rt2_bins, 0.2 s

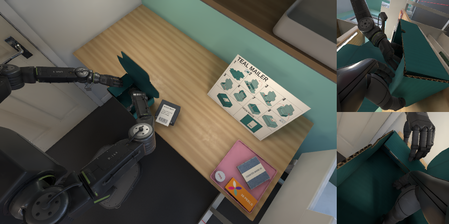R 559 -2 813, 11 -2 -99, 34 94 2, 78, tips 12 -8 104, 17 82 106, 3 84 105, -10 86 102, -23 85 87. L 566 124 865, 57 -22 -79, -7 95 -31, 45, tips 12 -11 105, 17 -72 105, 3 -65 105, -10 -66 102, -23 -68 92. Base. Camera 301 -403 1736, 29 18 -94, 53 -85 1

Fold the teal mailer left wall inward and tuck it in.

0 128 128 128 128 128 128 12 128 128 128 128 128 128 128 128 128 128 128 128 128 128 128 131 127 124 132 133 119 128 128 126 128 128 124 128 128 129 128 128 130 128 128 129 128 128 128 128
